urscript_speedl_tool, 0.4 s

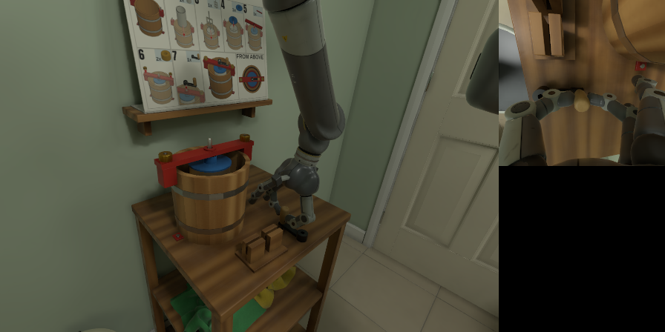R 113 409 555, -21 98 1, -61 -14 78, 17, tips 0 -23 157, 30 96 176, 0 18 159, -30 96 176. Base. Camera 438, 2 42 91, 100 -5 0

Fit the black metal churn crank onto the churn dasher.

speedl(in_tool([0.008, 0.004, -0.047, 0.00, -0.01, 0.04]), a=5)
rq_move(252)
set_thumb([0.000, 0.000, 0.000])
set_index([0.000, 0.000, 0.000])
set_middle([0.000, 0.000, 0.000])
set_ring([0.000, 0.000, 0.000])
set_base([0.000, 0.000, 0.000])
